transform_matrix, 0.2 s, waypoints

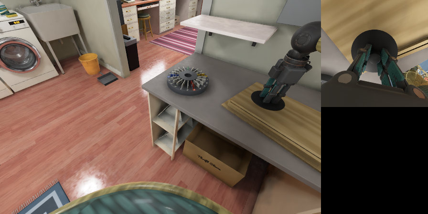R 759 -80 863, 0 -1 -100, -90 -44 0, 27. Camera 138 46 1247, 58 40 -71, 56 -83 -1
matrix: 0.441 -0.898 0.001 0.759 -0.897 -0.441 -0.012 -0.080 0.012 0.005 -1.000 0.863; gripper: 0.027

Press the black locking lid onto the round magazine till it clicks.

matrix: 0.442 -0.897 0.001 0.763 -0.897 -0.442 0.000 -0.025 0.000 -0.001 -1.000 0.863; gripper: 0.001
